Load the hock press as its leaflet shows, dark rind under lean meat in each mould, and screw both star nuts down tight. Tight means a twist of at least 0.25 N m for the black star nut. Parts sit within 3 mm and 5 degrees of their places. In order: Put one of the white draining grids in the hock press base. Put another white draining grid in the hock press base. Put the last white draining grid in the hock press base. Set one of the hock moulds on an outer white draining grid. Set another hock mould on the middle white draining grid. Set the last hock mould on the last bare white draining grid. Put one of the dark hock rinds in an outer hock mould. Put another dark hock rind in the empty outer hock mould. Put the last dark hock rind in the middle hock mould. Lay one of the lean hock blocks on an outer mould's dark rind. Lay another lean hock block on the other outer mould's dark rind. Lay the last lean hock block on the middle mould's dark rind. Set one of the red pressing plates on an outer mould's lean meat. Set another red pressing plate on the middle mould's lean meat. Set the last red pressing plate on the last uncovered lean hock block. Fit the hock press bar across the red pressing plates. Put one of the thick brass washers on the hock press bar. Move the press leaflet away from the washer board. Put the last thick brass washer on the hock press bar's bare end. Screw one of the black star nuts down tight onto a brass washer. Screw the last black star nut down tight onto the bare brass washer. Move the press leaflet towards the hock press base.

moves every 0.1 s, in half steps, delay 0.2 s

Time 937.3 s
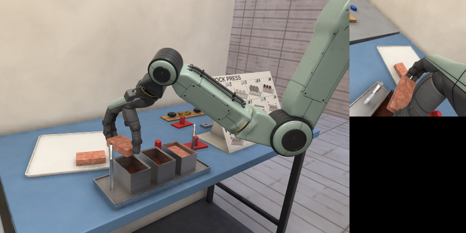C520 R471583417497600501429498570086t519501649i530606650m508606650r487552567e576563402

R509524489499508497500
R503518497
R501506498
hold
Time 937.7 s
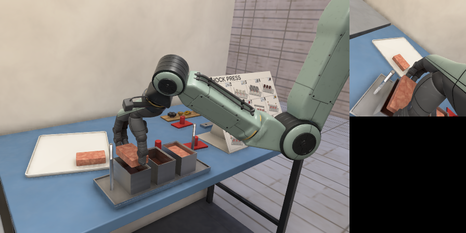C520 R476587412498600501438498578086t519501649i530606650m508606650r487552567e578563401

hold
R498504499501500498500
R498508499501498498500
R498510499
